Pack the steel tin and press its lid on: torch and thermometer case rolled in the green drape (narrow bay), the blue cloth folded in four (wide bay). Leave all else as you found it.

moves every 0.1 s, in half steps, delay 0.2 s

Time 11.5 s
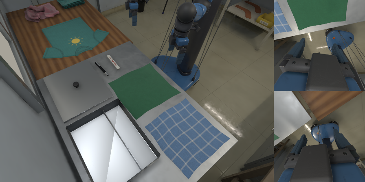C554 R496652504500600500477500597094e549603564 L552644409500600500477500597094e591610474

hold
B501502502
B505507506
B510514512
B515521518
B519528524
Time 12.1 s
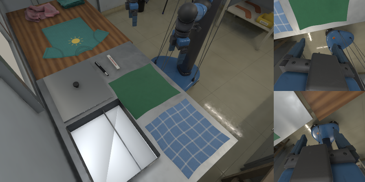C554 R496651500500600500475500597094e547604559 L554643406500600500475500597094e591610471

B523535530
B526540535
B529544538
B531548541
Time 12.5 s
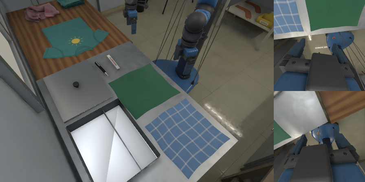C554 R494652473500600500467500594094e540604538 L560643384500600500467500594094e591610453

B532551544
B534554547
B535555548
B536556548
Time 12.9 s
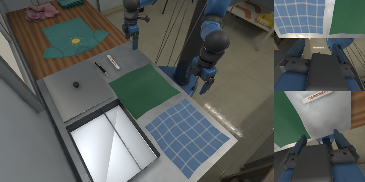C554 R496652434500600500454500589094e533603504 L573643355500600500454500589094e595610427

B535555547
B534554547
B532551545
B531547541
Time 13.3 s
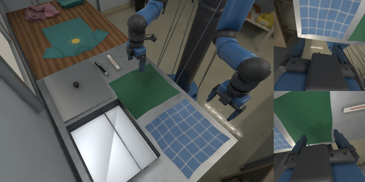C554 R505652391500600500442500581094e531603466 L593644324500600500442500581094e604610399

B528543538
B525539534
B522533529
B519527524
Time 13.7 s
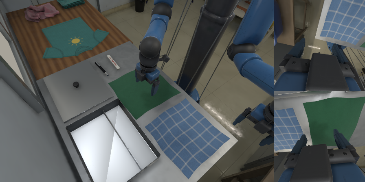C554 R517652358500600500432500574094e533603435 L612644302500600500432500574094e614610378

B514521518
B510514512
B505506506
hold
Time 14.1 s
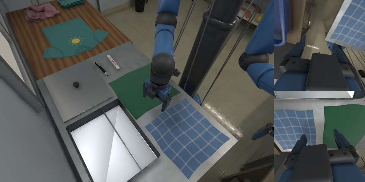C554 R524652341500600501428500570094e536603420 L622644291500600501428499570094e619610368

hold
hold
hold
hold
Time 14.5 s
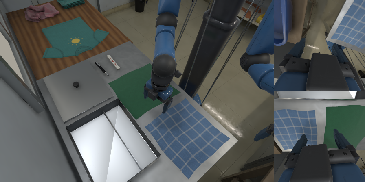C554 R524652342500600500428500569094e536603420 L622643292500600500428500569094e619610367

hold
hold
hold
hold
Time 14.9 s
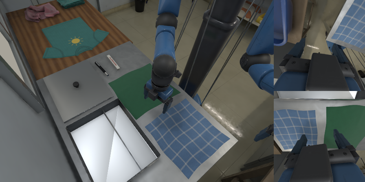C554 R524652341500600500428500569094e536604420 L623644291500600500428500569094e620610367

E497500
E481500
E452500
E417500
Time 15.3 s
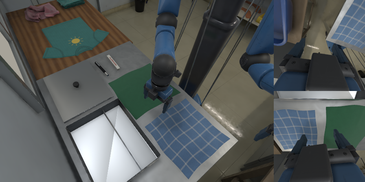C554 R524652342500600500428500569094e536603420 L622644292500600500428500569094e620610367

E388500
E370500
E366500
E376500
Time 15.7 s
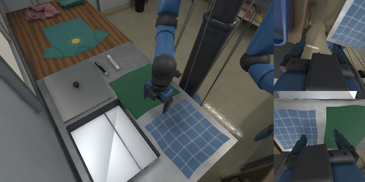C554 R524652341500600500428500569094e536603420 L622644292500600500428500569094e620610367

E400500
E434500
hold
hold
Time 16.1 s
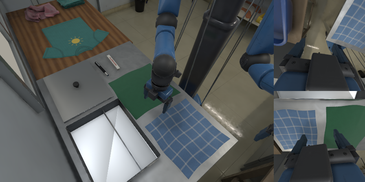C554 R524652341500600500428500569094e536603420 L622644292500600500428500569094e620610367

hold
hold
hold
hold
R486500522500492500460 L483504517500514500460
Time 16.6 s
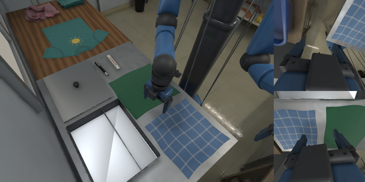C554 R524652341500600500428500569094e536603420 L622644292500600500428500569094e620610367

R472500547500482500460 L463508536497530500460
R456500571500472500460 L444510557497542500460
R449500585500468500500 L432510568497552500500
R446502591500466500464 L428514573497556500460
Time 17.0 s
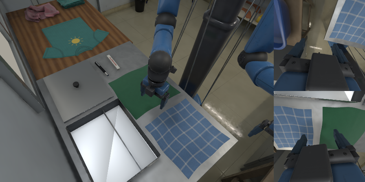C554 R518652350500600500420500560082e535606427 L615645298500600499443501582083e619611375

R445502590500464500500 L427516571499556501463
R446502588501464501500 L428516570499558501500
R447502587501466501500 L429516568499558501500
R446502588501466501500 L428516570499556501500
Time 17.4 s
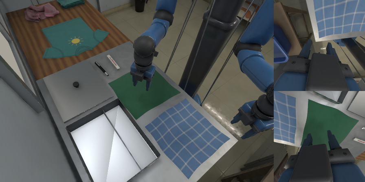C554 R506652370500600499407501536053e536610443 L599648314499600497483503599043e622611390

R445502590501464501500 L427514571499556501500
R445502590501464501500 L427514571497556500500
R445504590501464501500 L427516571499556501500
R443504589501466501500 L428516570499558501500
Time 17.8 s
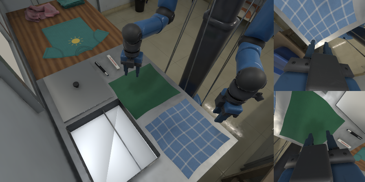C554 R494652390500600500400500510046e540611453 L583652330498600496526505596032e630609396

R445502587501466501500 L428516570499556501500
R445500587501464501500 L426516568499556501500
R443502589501464501500 L429514565499554501500
R445502590501464501500 L442510553499542501500
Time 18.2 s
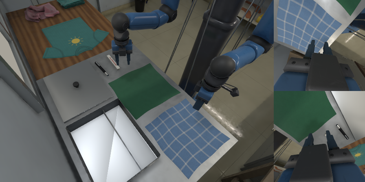C554 R482653409500600499401500483046e544611457 L567655345496600495565506576032e635609392

R443502591501464501500 L458508538500530503500
R442502590501466501500 L478504518501516501500
R443504586501468501500 L493500505
R451516577501474501500
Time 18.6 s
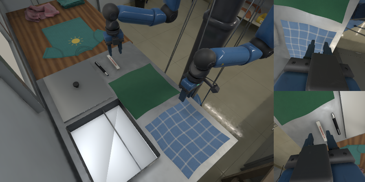C554 R470653429500600499410500457046e543611456 L558657354495600496581507558032e634610387

R459530565501482501500 L500500500
R470538546501490501500
R479536530
R488522513
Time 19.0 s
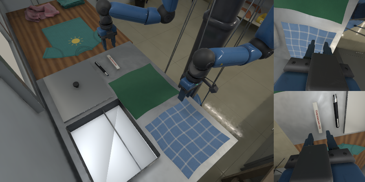C554 R462659443500600499417500444046e540611455 L558657354494600496581507558032e634610387

R495506503
hold
hold
hold
hold
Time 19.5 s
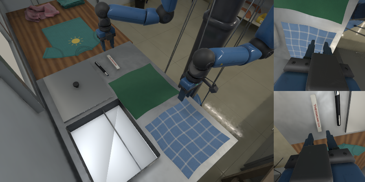C554 R460662445500600500417500444046e539611455 L558657354494600496581507558032e634610387

R500504500 L500504500
R501516501e500518500 L500518500e501518501
R501534501e500536500 L500534500e501536501
R500546500e500544500 L500544500e501544501
R499548499e499542499 L500548500e501542501
